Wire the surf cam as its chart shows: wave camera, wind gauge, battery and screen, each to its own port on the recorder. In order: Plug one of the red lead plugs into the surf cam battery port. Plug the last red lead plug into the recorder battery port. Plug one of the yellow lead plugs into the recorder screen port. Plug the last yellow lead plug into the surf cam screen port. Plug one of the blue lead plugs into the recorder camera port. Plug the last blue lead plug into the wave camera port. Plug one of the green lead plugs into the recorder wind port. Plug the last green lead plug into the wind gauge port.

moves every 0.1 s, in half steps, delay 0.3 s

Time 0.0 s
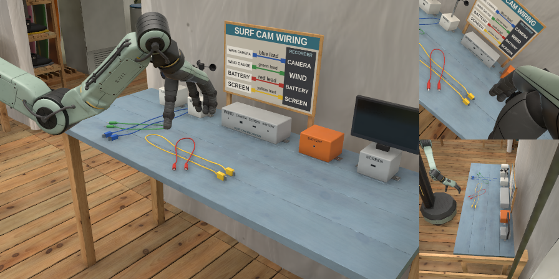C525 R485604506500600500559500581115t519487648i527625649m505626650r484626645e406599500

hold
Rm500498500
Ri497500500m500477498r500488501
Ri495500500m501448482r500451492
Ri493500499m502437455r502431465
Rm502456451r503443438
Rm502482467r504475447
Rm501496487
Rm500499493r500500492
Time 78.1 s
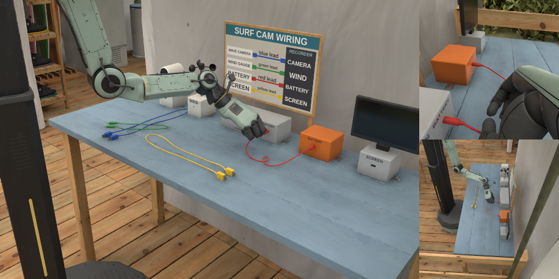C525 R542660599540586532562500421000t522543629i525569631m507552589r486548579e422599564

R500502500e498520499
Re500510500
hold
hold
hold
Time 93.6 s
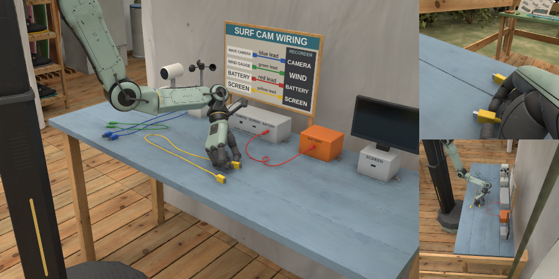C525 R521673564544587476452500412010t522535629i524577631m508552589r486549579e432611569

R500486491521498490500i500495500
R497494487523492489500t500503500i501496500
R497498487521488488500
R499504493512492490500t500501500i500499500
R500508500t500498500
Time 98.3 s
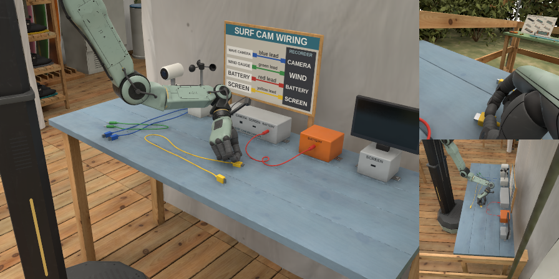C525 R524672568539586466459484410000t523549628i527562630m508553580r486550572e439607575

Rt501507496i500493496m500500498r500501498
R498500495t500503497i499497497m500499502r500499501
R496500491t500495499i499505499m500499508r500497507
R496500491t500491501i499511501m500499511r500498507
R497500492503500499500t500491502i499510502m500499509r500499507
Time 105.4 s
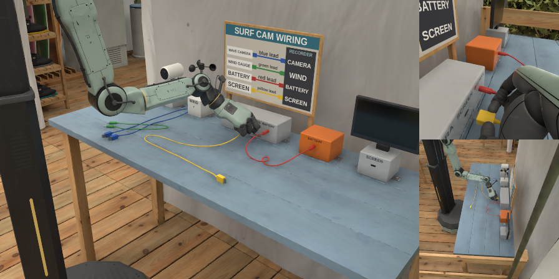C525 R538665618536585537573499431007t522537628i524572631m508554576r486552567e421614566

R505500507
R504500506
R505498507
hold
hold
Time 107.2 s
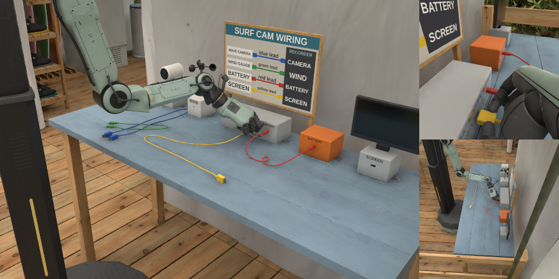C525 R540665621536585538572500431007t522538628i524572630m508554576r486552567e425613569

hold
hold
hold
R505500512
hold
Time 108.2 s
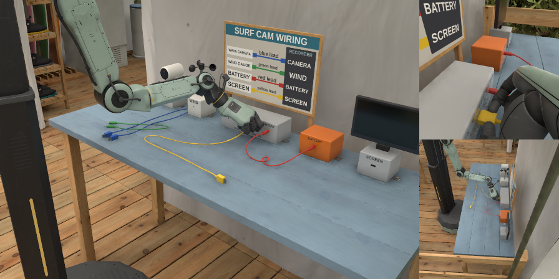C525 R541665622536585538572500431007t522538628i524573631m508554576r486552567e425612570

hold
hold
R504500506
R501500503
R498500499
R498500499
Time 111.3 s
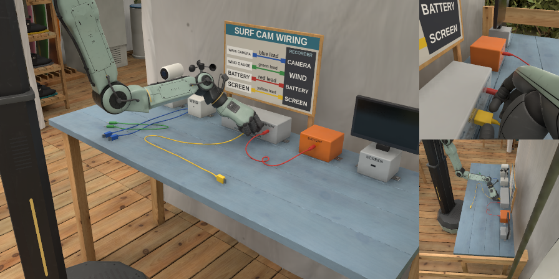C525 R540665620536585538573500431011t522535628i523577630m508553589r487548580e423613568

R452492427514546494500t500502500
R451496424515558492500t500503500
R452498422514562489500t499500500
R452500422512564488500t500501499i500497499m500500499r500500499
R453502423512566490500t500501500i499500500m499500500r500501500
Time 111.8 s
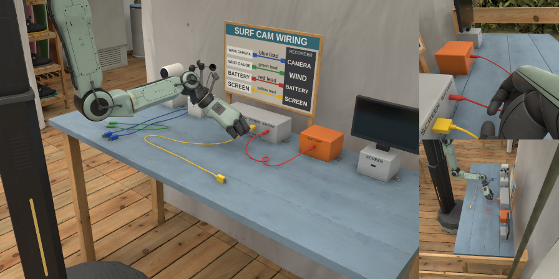C525 R528660604547581535555504417004t522539628i525571630m508553590r487548580e410615559

R457504425510564494500i500499500
R459508426510564503500t500502501i500502501r500500501
R460512424512564508500
R460514422513564511500
R460514422513562513500
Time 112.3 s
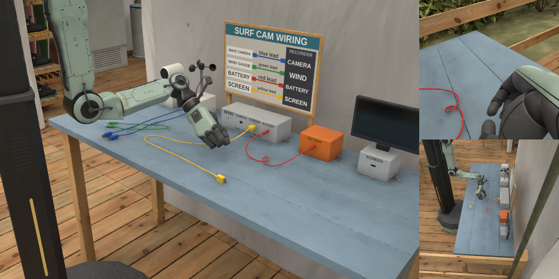C525 R516659582568572510500513401001t522541628i524570630m508553589r486549580e405616556

R461514425516560512500
R465514431515556510500
R475510447511544505500
R484506465507528504500
R490504484503514504500
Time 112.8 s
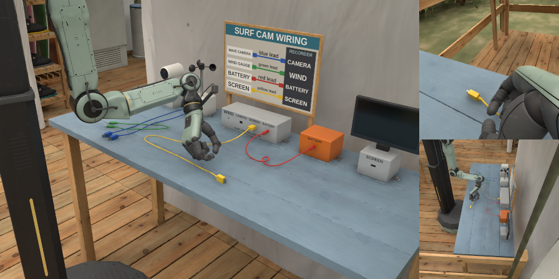C525 R504663559559579482444524420000t522542629i524571631m507553590r487548580e409615557

hold
R500500500
hold
R501500498
R510502489501500503500
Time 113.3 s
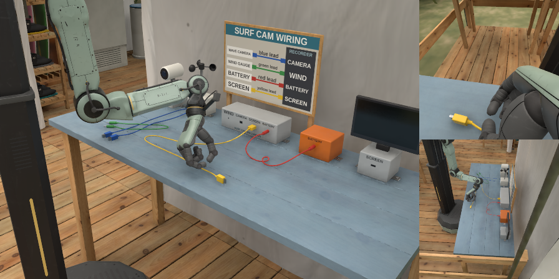C525 R499665551551582474427526437000t522542629i524571631m507553590r487548580e411615558

R521504477500498504500
R532506462499496506500
R538510454499496506500
R532514462498496504500
R521518477498498504500
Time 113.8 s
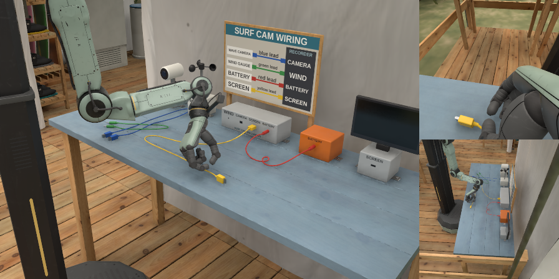C525 R502666547549583475427524436000t522542629i524571631m507553590r487548580e413615558

R508518488
R502514496
hold
R499502502
R504502504
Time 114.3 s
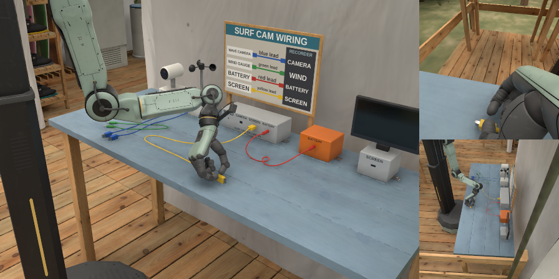C525 R508670540546585475427521435000t522542629i524571631m507553590r487548580e419614558

R511502510t499499500
R514500512
R513500511
R512498512
R513496513
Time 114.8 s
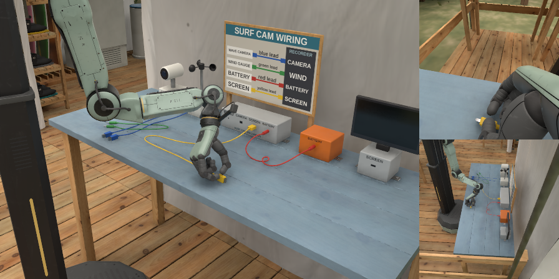C525 R510670541547585475427521435000t523543628i524571631m507553590r487548580e420614559

R513502513
R511510514
R508510511502498496500
R506506505505498494500t500502500i500498500
Rt500505500i500496500
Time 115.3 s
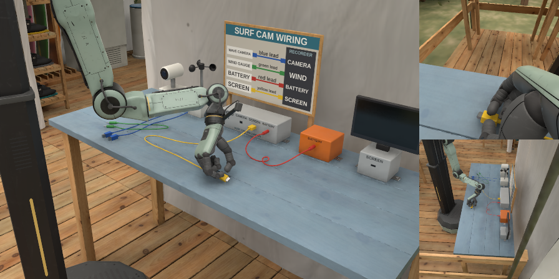C525 R513671544547585475427521435001t522542628i524571631m507553590r487548580e424614560

R501504498i500496501
R501504498t500504500i500496501
Rt500503500i500496501
Rt500504500
Rt500501499i500499500r500500499
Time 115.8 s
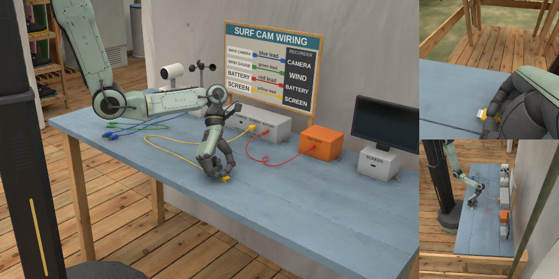C525 R514672545549584477428524435000t522546628i525566630m507553589r487548580e424614560

Rt501502499i501498499m501500497r500500497
Rm501500496r500500496
Ri500498499m500500496r500500496
R498500499498500504500m500500497r500500497
R497500496495500506500m500500497r500501498
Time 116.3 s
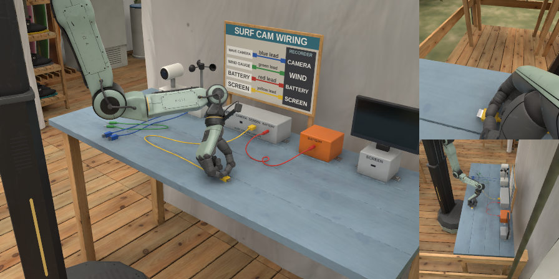C525 R514672545549584477428524435000t522548629i526563630m508553587r487548578e424614560

R497500496490500511500r500501498
R496500498486500515500
R500502500481500520500
R504502502477500524500t501504498i501497499
R504502502476502526500t501508496i501494497m500500499
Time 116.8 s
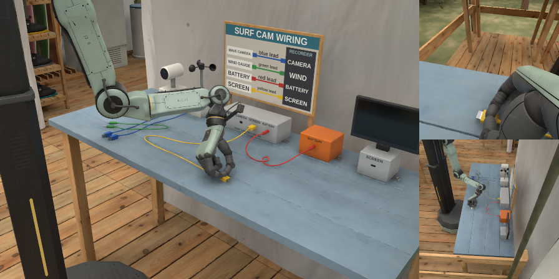C525 R514672544543586473427516433000t522548629i525563630m508553583r487549574e426613561

R503502504477502524500t501509496i501492496m500500498r500501499
R498500499486500515500t501505497i501496497m500500501r500500501
R494500495t500497499i500504499m500500503r500499504
R489500490t500492501i499509501r500499506
R489500490503500499500i499509501m500500503r500499505
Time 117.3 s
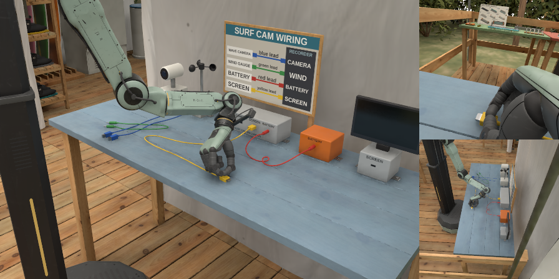C525 R513672544525586454427486434000t523549628i525562630m508553581r486550573e439609567

R494502495512500488500m500500503
R497506496521500475500t499496501i499502500m500500505
R496506494524500474500
R496506496523500476500
R497506496521500475500
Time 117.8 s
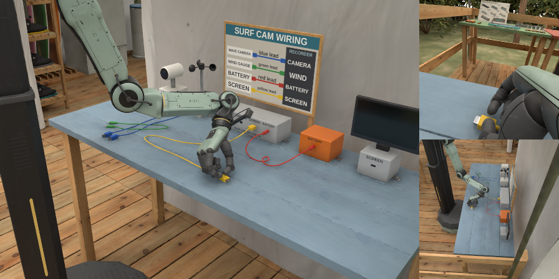C525 R511672543529587459426493433001t523542628i524572630m508552587r487548579e436610565

R499506497521500477500t499497502
R500504500512500486500
Rt498497502
hold
Rt498499502
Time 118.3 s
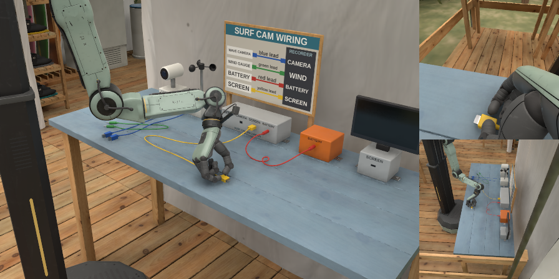C525 R511673542548584477428523435003t523540628i524572630m508552590r487548580e422614559

Rt499496502i500502500
R504504502499500502500t499494502i500503500
R504504504498500504500t499495501i500502500
R504506509494500508500t498492502i499504500
R504508511489500513500t498491502i499504500
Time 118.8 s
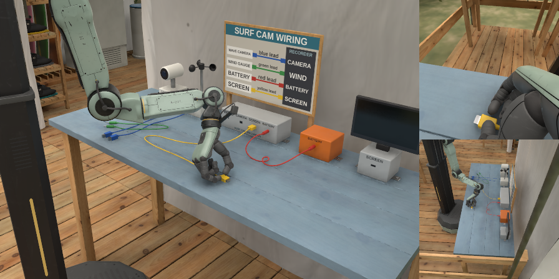C525 R511673543549584477428524435004t522539628i524574630m508553590r487548580e420614559

R503508508486500515500t498492501
R504504504486500515500t500499499
R503504504486500515500t501504499
R501504503488500514500
R502502501494500508500
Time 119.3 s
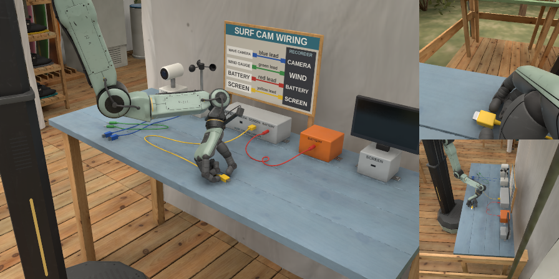C525 R512674544540586469426510433018t521529630i523579631m508553590r487548580e426613561

R500500500
hold
Ri500498500
Rt501504500i501495500
Rt500504500
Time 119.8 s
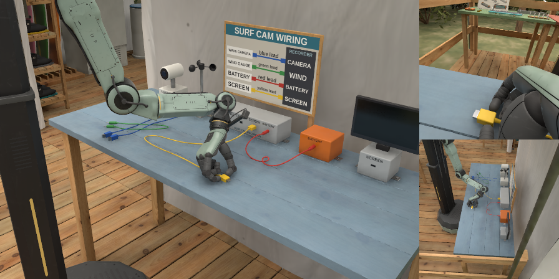C525 R512675544533587463426500433014t522533629i523579631m508553590r487548580e433611564

Rt500504500i500495500
Ri500495500
Rt500500499i500498499m500500499
Rt501504497i501495497m500500496r500501497
Rt502509495i502492495r500500496
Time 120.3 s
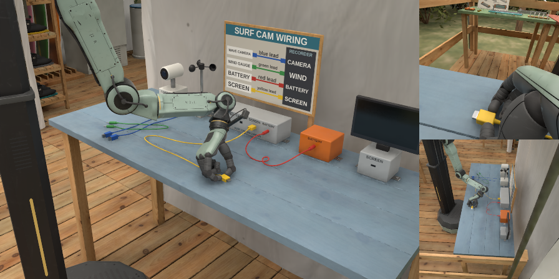C525 R512675544533587463426500433008t522537629i524574631m508553590r487548580e433611564

Rt501510495i501491495m500500496
Rt501511496i502489495m500500496r500500497
Rm500500496r500500497
Rt501510496m500500496r500500497
Rm500500496r500501497
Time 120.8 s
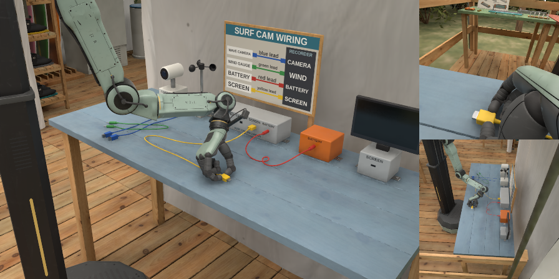C525 R512675544533587463426500433006t523537628i524572630m508553585r487548576e433611564

R500498500m500500496r500501497
R500490500
R502478501500498500500m500501497r500501497
R510466498498494499500
R525460495497488496500
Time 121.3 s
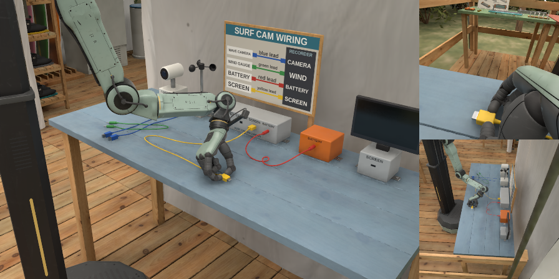C525 R512674544533587463426500433006t523537628i524572630m508553578r487549571e432611564

R551464492496476496500r500502499
R575472488493464492500
R592478485492458489500
R595484485493456487500
R560490492496472491500
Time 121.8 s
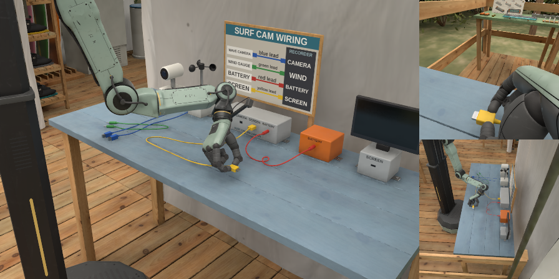C525 R521665543541585466436500423007t523537628i524572630m508554576r487552568e432611564

R519496498497490496500
hold
hold
hold
hold
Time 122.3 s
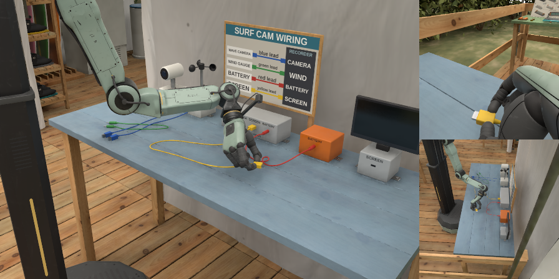C525 R537662541553581475457500410007t523537628i524572630m508554576r487552567e434611563

R496500498 B502500500
R491500496 B504500500
R487500494 B507500500
R485500490 B510500500
R481502488 B512500500
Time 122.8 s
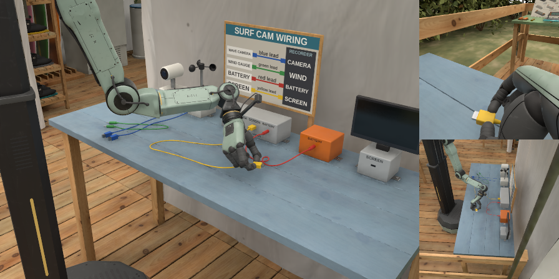C525 R536662541553581475457500410007t523537628i524572630m508554576r487552567e433611563

R479502488 B513500499
R477500488 B514500499
R476500486 B514500500
R479500489 B513500500
R482500491 B511500500
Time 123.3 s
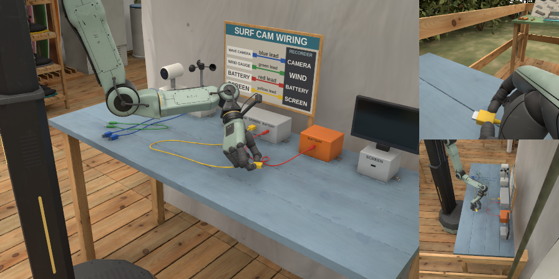C525 R537662541553581475457500410007t523537628i524572630m508554576r487552567e433613564

R486498493 B509500500
R487500494 B507500500
R493500496
B501500500
hold
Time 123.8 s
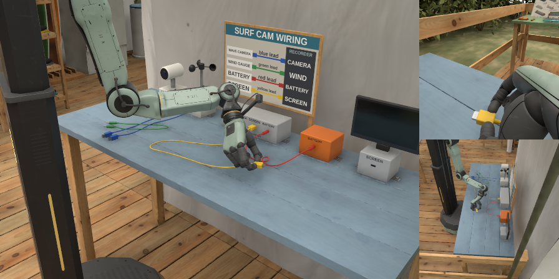C525 R537662541553581475457500410007t523537628i524572630m508554576r487552567e433614565

hold
hold
hold
hold
R500498500e500508500
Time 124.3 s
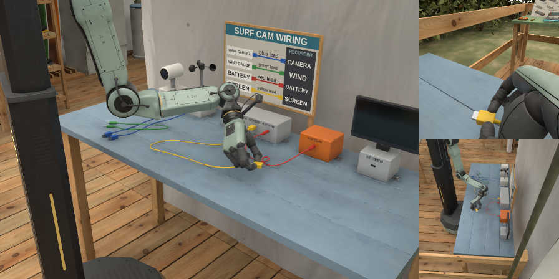C525 R537662541553581474457500410007t523537628i524572630m508554576r487552567e433614565

Re498514499
Re498518499
Re500522500
Re500528500
R500498500e500532500
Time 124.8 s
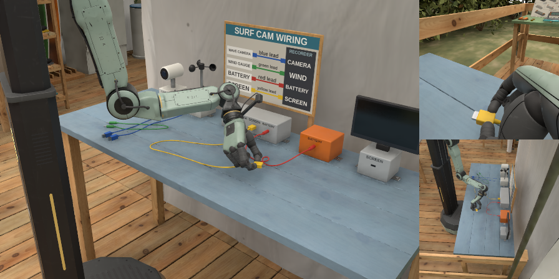C525 R537662541553581475457500410007t523537628i524572630m508554576r487552567e433616565

Re502534501
Re502536501
Re504538502
Re504540500
Re506540501
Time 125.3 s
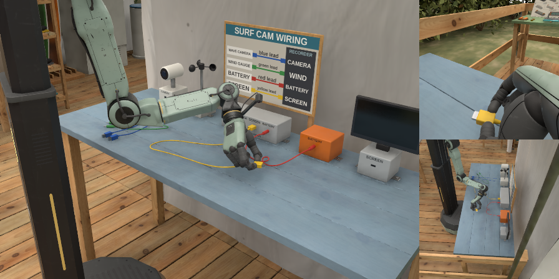C525 R537662541553581475457500410007t523537628i524572630m508554576r487552567e433623565

Re506540501
Re508540502
Re508540502
Re510538503
Re510538503
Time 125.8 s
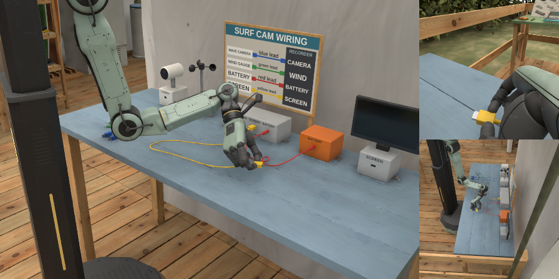C525 R537662541553581475457500410007t523537628i524572630m508554576r487552567e434634566

Re510536503
R500500500e510530503
R500502500e508524502
Rt501510497i502489494e508520502
Re506516501
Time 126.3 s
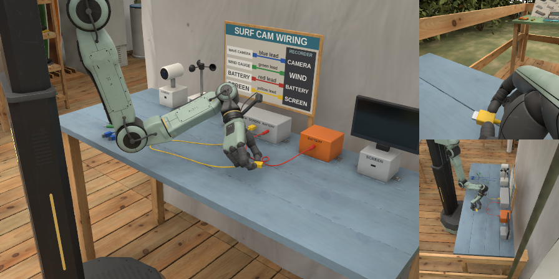C525 R537662541553581475457500410007t523537628i524572630m508554576r487552567e437645566

hold
Re502506501
hold
hold
hold
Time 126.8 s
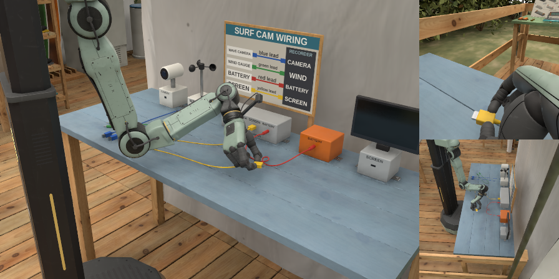C525 R537662541553581475457500410007t523537629i524572630m508554576r487552567e439650567

hold
R544496493498478495500
R589490484497456487500
R605488478497450487500
R606486479499450488500
R606492479499450493500
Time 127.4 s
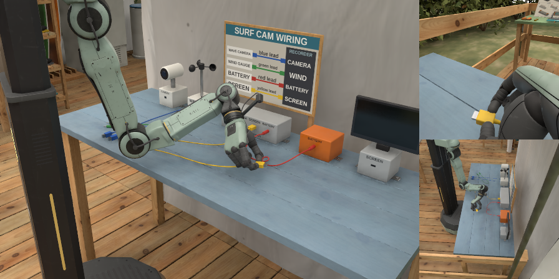C525 R541662541556580478463500407007t523537629i524572630m508554576r487552567e439650566

R608498480498448499500
R610502481499448506500
R611506479497450510500
R611508479497450510500
R607506482496452509500
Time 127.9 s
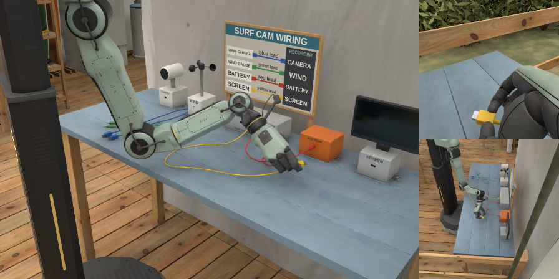C525 R571660536564576507510500401007t523537629i524572630m508554576r487552567e447648562

R596504483494458508500
R585504486495464506500
R579506490495466506500
R572506500496472504500
R565508508496478503500
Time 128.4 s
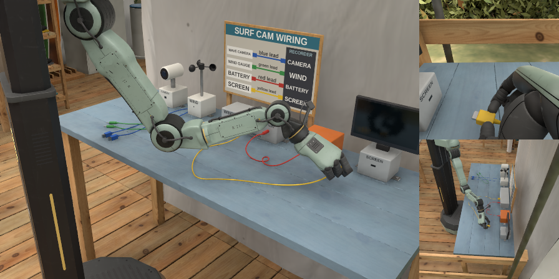C525 R600662533547583530553501415007t523537629i524572630m508554576r487552567e471636552

R556510519497486501500
R542508528498494499500
R527506527498498499500
R515504519
R508500511
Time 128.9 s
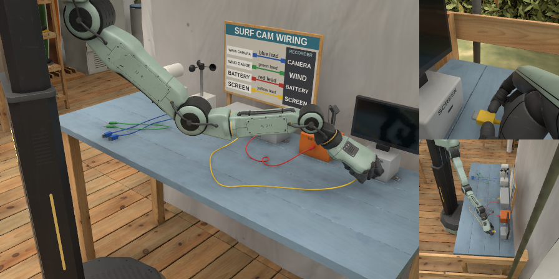C525 R619665534535586537572501431007t523537629i524572630m508554576r487552567e490620547

R503500504
hold
hold
R502500505
R506500510503502499500
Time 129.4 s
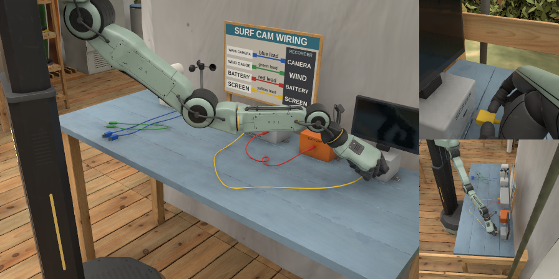C525 R623666538535586537573500431007t523537629i524572630m508554576r487552567e494616549

R508498511
R507498508500500500500
R507498508
R505500507
R505500507
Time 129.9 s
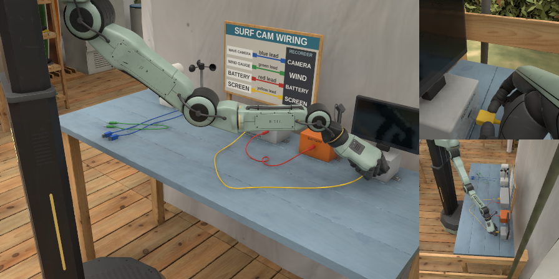C525 R625666540535586538572501431007t523537629i524572630m508554576r487552567e495615549

R505498507
R504498506
hold
hold
hold
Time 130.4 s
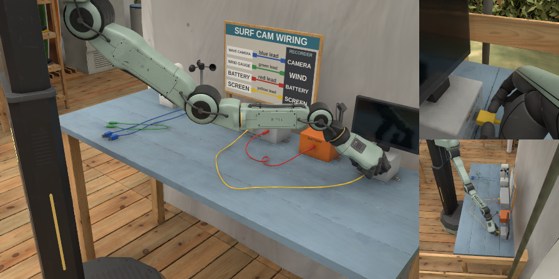C525 R626665541535586538572501431007t522537629i524572630m508554576r487552567e496613550

R503500508t502511496i503487492
R504500511t502514494i503484490
R505500512t503515494
R505500513t503516494i503483490
R506500514
R507500517
